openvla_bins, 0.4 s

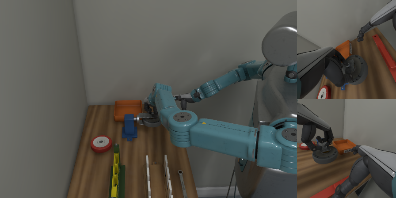R 117 75 1337, -46 88 12, -68 -44 59, 96, tips 15 -36 107, 21 130 107, 4 130 108. L 14 82 1281, -1 84 54, 48 48 -74, 5, tips 18 -33 107, 18 -63 108, 6 -43 74. Base. Camera 1745, 0 -84 -54

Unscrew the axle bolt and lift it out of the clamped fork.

128 128 128 128 128 128 255 128 128 128 128 128 128 128 128 128 137 121 139 128 128 128 9 128 128 128 128 128 128 128 128 128 128 128 128
